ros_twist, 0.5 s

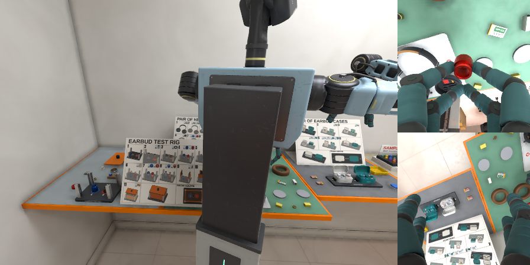R 332 -361 379, 0 0 -100, 0 100 0, 112, tips 19 -66 131, 19 66 131, -19 66 131, -19 -66 131. L 309 -87 136, -19 -3 -98, 10 -100 1, 19, tips 18 17 130, 19 -18 131, -19 -5 130, -19 5 130. Base. Camera -582 -98 590, 85 39 -35, 42 -91 0

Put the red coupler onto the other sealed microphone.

right_twist: {linear: {x: 0.000, y: 0.000, z: 0.000}, angular: {x: 0.00, y: 0.00, z: 0.00}}
right_gripper: {position: 0.112}
right_thumb: {thumb_x: 0.000, thumb_y: 0.000, thumb_z: 0.000}
right_index: {index_x: 0.000, index_y: 0.000, index_z: 0.000}
right_middle: {middle_x: 0.000, middle_y: 0.000, middle_z: 0.000}
right_ring: {ring_x: 0.000, ring_y: 0.000, ring_z: 0.000}
left_twist: {linear: {x: 0.000, y: 0.001, z: 0.017}, angular: {x: 0.00, y: 0.00, z: 0.00}}
left_gripper: {position: 0.004}
left_thumb: {thumb_x: 0.000, thumb_y: 0.000, thumb_z: 0.004}
left_index: {index_x: 0.000, index_y: 0.000, index_z: 0.000}
left_middle: {middle_x: 0.000, middle_y: 0.000, middle_z: 0.000}
left_ring: {ring_x: 0.000, ring_y: 0.000, ring_z: 0.000}
cmd_vel: {linear: {x: 0.000, y: 0.000}, angular: {z: 0.000}}
